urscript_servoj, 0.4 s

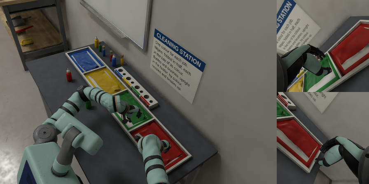R joints 169 74 -120 117 -109 73 -125, 578 -147 152, 4 3 -100, 100 -1 4, 27, tips 13 19 104, 18 59 105, 3 59 105. L joints 114 55 -47 112 114 -135 124, 593 89 153, 10 0 -100, -100 -3 -10, 38, tips 13 -14 104, 18 -65 105, 4 -65 105. Torso joints 43. Base. Camera 108 -506 1066, 47 56 -68, 80 -59 7
servoj([2.9509, 1.2837, -2.0963, 2.0458, -1.9026, 1.2786, -2.1873]) # right
rq_move(169) # right
set_thumb([0.013, 0.019, 0.104]) # right
set_index([0.018, 0.059, 0.105]) # right
set_middle([0.003, 0.059, 0.105]) # right
servoj([1.9933, 0.9619, -0.8255, 1.9521, 1.9941, -2.3616, 2.1628]) # left
rq_move(135) # left
set_thumb([0.013, -0.014, 0.104]) # left
set_index([0.018, -0.065, 0.105]) # left
set_middle([0.004, -0.065, 0.105]) # left
set_torso([0.043])
set_base([0.000, 0.000, 0.0000])

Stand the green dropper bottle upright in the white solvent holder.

servoj([2.9518, 1.2837, -2.0963, 2.0455, -1.9023, 1.2793, -2.1880]) # right
rq_move(170) # right
servoj([1.9577, 1.2143, -0.8126, 2.1002, 2.0860, -2.3804, 2.2627]) # left
rq_move(67) # left
set_thumb([0.013, -0.003, 0.104]) # left
set_index([0.018, -0.075, 0.105]) # left
set_middle([0.004, -0.075, 0.105]) # left
set_base([0.000, 0.000, -0.0002])
